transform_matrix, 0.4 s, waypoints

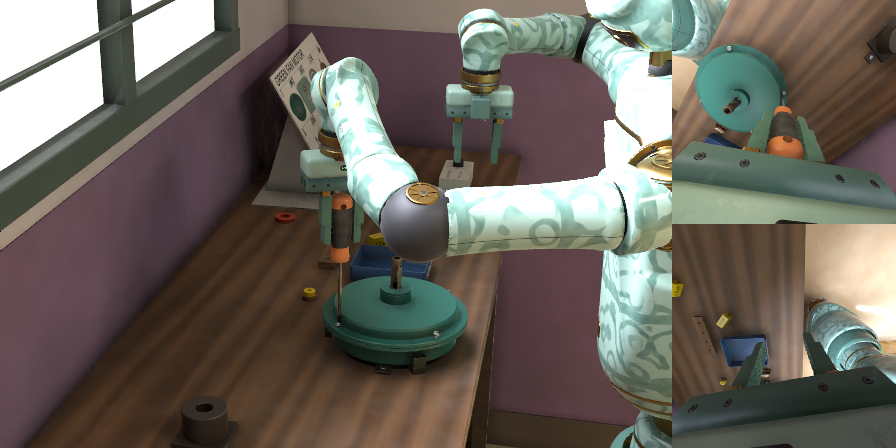R 381 -310 191, 0 0 -100, -99 -17 0, 52. L 533 116 199, 1 1 -100, 90 44 2, 32. Base. Camera 243 1558 801, 19 -91 -37, -98 -21 1
right matrix: 0.168 -0.986 0.001 0.381 -0.986 -0.168 0.002 -0.310 -0.002 -0.001 -1.000 0.191; gripper: 0.052
left matrix: -0.442 0.897 0.013 0.533 0.897 0.442 0.010 0.116 0.004 0.016 -1.000 0.199; gripper: 0.032
base: 0.000 0.000 0.000

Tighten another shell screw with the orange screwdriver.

left matrix: -0.985 0.173 0.015 0.531 0.174 0.985 0.019 0.120 -0.012 0.022 -1.000 0.204; gripper: 0.023
